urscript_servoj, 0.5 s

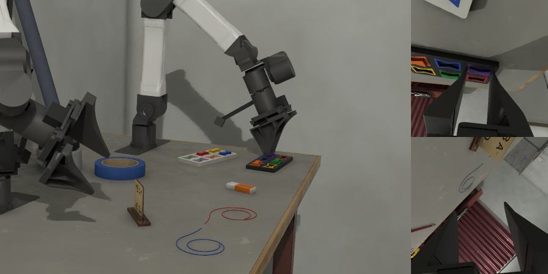R joints -45 -24 141 37 31 -18, 298 -342 113, 77 44 -47, -10 80 59, 75. L joints -9 2 128 23 84 -11, 387 343 23, 47 -2 -88, 5 100 0, 37. Camera 855 -1272 405, -36 91 -21, 93 38 4
servoj([-0.7825, -0.4151, 2.4600, 0.6384, 0.5471, -0.3147]) # right
rq_move(0) # right
servoj([-0.1574, 0.0273, 2.2342, 0.3962, 1.4730, -0.1856]) # left
rq_move(130) # left

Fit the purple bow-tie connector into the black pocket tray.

servoj([-0.1661, -0.0681, 2.1461, 0.5803, 1.4689, -0.1887]) # left
rq_move(0) # left
